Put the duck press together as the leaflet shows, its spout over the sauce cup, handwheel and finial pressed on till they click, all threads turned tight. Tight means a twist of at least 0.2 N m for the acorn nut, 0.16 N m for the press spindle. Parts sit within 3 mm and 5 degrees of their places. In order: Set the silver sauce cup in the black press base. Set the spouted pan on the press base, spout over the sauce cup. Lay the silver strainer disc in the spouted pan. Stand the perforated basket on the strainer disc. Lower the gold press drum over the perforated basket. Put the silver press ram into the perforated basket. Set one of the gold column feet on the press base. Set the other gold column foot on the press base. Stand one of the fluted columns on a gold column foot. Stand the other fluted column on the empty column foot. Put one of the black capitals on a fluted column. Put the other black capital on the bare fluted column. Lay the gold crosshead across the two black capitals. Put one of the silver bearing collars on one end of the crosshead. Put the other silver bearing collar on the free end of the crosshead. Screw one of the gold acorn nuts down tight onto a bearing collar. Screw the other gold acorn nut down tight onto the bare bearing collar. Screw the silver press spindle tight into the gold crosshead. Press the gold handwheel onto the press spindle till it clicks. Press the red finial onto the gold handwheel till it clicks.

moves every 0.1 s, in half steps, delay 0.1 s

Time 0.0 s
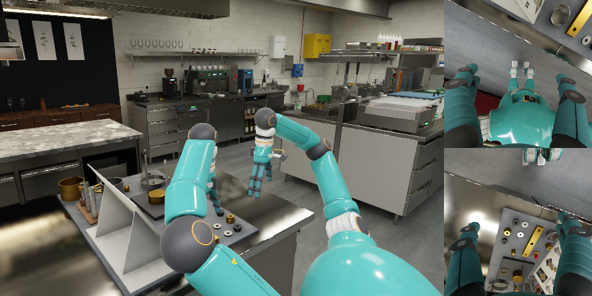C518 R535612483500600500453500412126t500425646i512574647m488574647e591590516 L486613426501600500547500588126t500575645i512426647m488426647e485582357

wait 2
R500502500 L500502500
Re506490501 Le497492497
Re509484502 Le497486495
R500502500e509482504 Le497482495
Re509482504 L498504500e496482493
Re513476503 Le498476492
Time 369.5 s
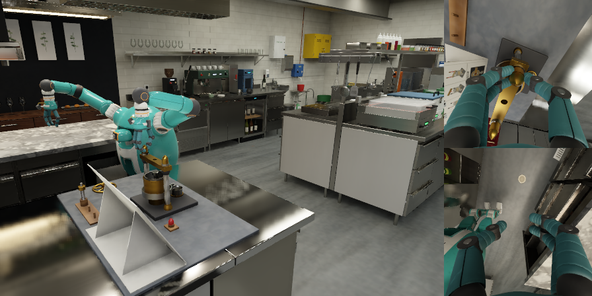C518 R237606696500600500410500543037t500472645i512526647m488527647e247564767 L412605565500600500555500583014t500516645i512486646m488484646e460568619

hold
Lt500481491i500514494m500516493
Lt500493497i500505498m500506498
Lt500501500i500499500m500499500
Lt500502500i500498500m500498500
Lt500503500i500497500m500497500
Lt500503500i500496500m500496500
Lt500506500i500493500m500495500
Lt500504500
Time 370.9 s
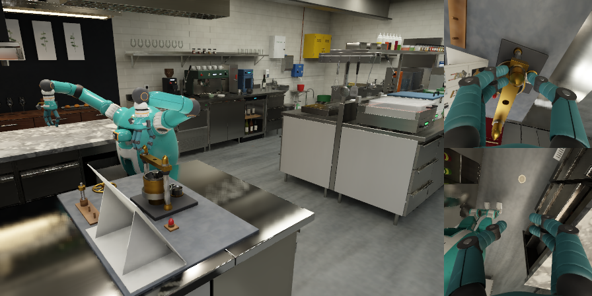C518 R237606695500600500410500543037t500472645i512526647m488527647e247564767 L412605565500600500544500590031t500524645i512476646m488476647e460568618

L498498498500400500500e497494503
L498500498500396502500
L500500498500396502500
L502500498502396500500
L500500498502396500500
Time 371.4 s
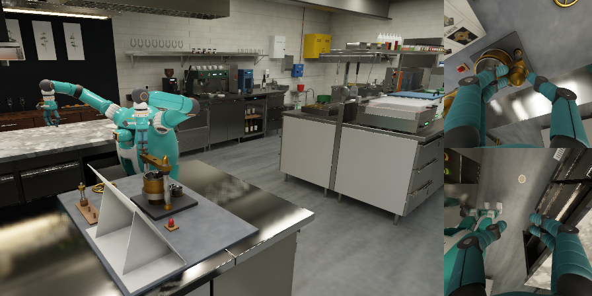C518 R237606696500600500410500543037t500472645i512526647m488527647e247564767 L412605565500600500461500592031t500524645i512476646m488476647e459567618

L500500498500396500500e497492503
L502500498500396500500
L502500500500396500500
L500502498500396500500
L500500498500396500500
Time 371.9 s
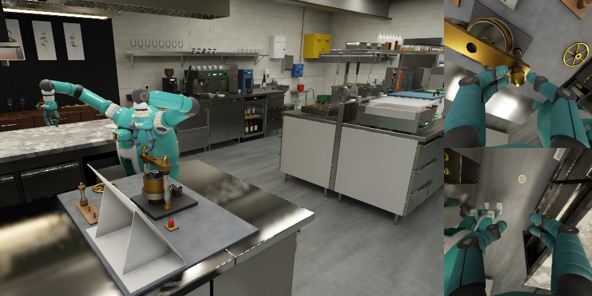C518 R237606696500600500410500543037t500472645i512526647m488527647e247564767 L412605564500600501402500519031t500524645i512476646m488476647e459566619

L502500498500396500500
L504500499500396500500e501496504
L502500500500396500500
L500498500500398500500
L502500502502398500500
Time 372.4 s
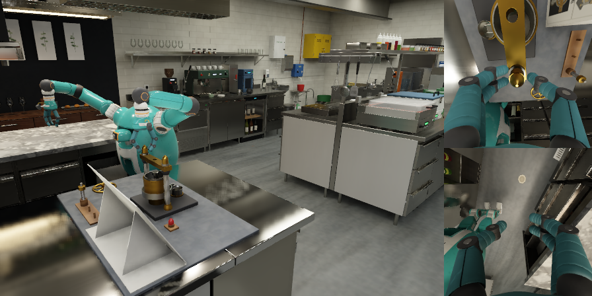C518 R237606696500600500410500543037t500472645i512526647m488527647e247564767 L412605564500600500429500430031t500524645i512476646m488476647e459566619

L502500502502396500500
L502500502500396500500e501496504
L502500502500396500500
L500500502500396500500
L500502502500396500500
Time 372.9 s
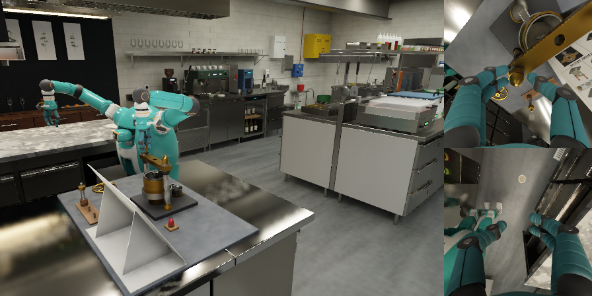C518 R237606696500600500410500543037t500472645i512526647m488527647e247564767 L413605564500600501518501402031t500524645i512476646m488476647e459566619

L500500502500396500500
L500500502500396500500e499494504
L500500502500396500500
L498498502500396502500
L500498502500396502500
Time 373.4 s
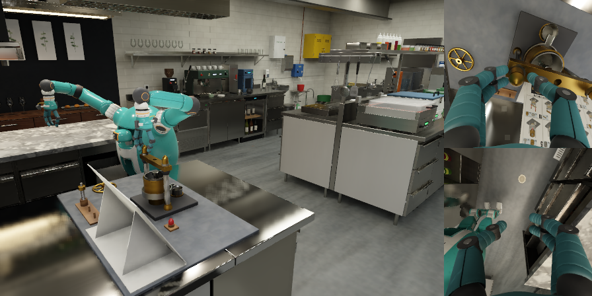C518 R237606696500600500410500543037t500472645i512526647m488527647e247565767 L413605565500600500591500459031t500524645i512476646m488476647e460565620

L500502500502396500500
L498502500502396500500e497492503
L496500501500404500500
L498498500500440500500
L500500500500478500500
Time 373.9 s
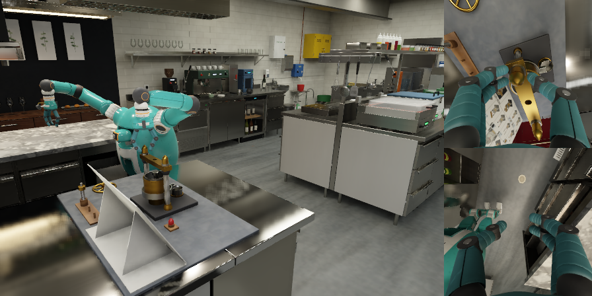C518 R237606695500600500410500543037t500472645i512526647m488527647e247564767 L412605565500600500588500547031t500524645i512476646m488476647e459564620

hold
hold
Lt500496500i500503500m500504500
Li500504500m500505500
Lt500496500m500505500
Lt500496500i500504500m500505500
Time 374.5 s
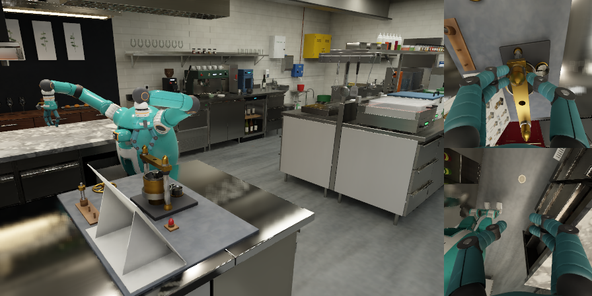C518 R237606695500600500410500543037t500472645i512526647m488527647e247564767 L412605565500600500586500551025t500521645i512479646m488480647e459564620

Lt500495500i500504500m500505500
Lt500501500i500504500m500505500
Li500504501m500501500
Lt500495498i500502499m500504498
Lt500483494i500508497m500511496
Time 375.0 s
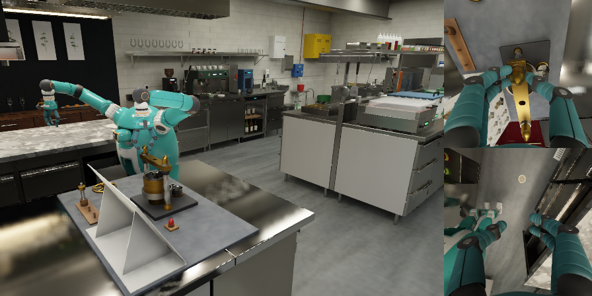C518 R237606695500600500410500543037t500472645i512526647m488527647e247564767 L412605565500600500586500551021t500521646i512483647m488483647e459564620

Lt500474489i500515493m500518492
Lt500473487i500518492m500521491
L500500500
L500500500500506500500t500477489i500516493m500519492
L500500500500542500500t500482492i500512495m500516494
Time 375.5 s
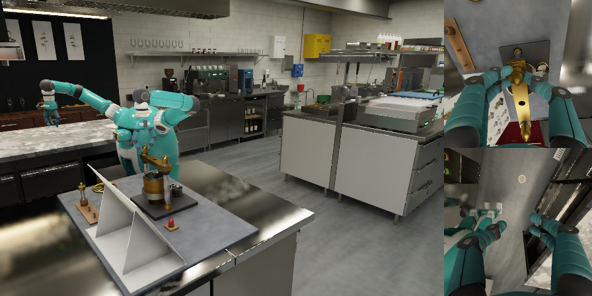C518 R237606696500600500410500543037t500472645i512526647m488527647e247564767 L413605565500600500586500550016t500517645i512484646m488484647e460564620

L502500498500582500500
L502500498500600500500
L502500498500604500500t500481492i500514495
L502500498500604500500t500480491i500515494m500517493e498498500
L500500498500604500500t500478490i500516494m500519493
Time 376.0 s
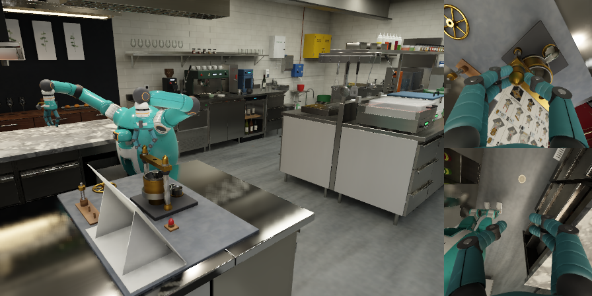C518 R237606696500600500410500543037t500472645i512526647m488527647e247564767 L413605565500600501597501474017t500517645i512483646m488484647e460565620

L500500498498604498500t500476488i500518492m500521491
L500500498498604500500t500475488i500519492
L500500498500604500500
L500500498500604500500
L500500498500604498500e498498500
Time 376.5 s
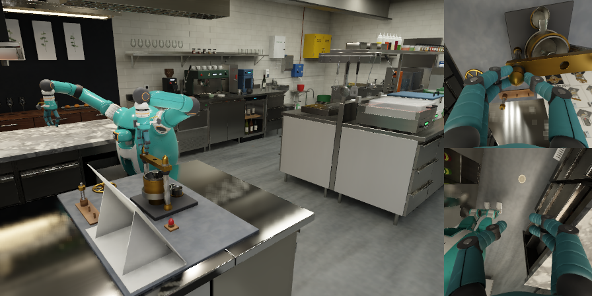C518 R237606695500600500410500543037t500472645i512526647m488527647e247564767 L413605564500600501533501406016t500517645i512484646m488484646e459566619

L500500498498604500500
L500500498498604500500
L500500500500604500500
L500500500500604498500e496496501
L500500500500604500500
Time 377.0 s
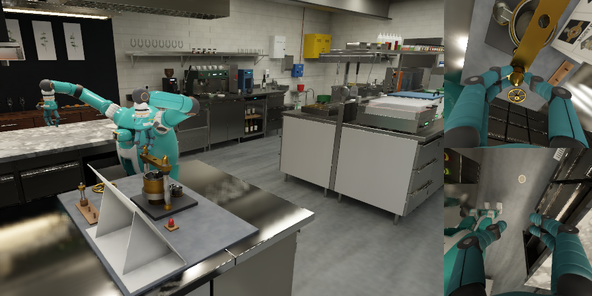C518 R237606695500600500410500543037t500472645i512526647m488527647e247564767 L412606564500600501441501420016t500517645i512484646m488484646e459566619

L500500500498604500500
L500500500498604500500
L500500500500604500500
L500500500500604500500
L500500500498604500500e500498502
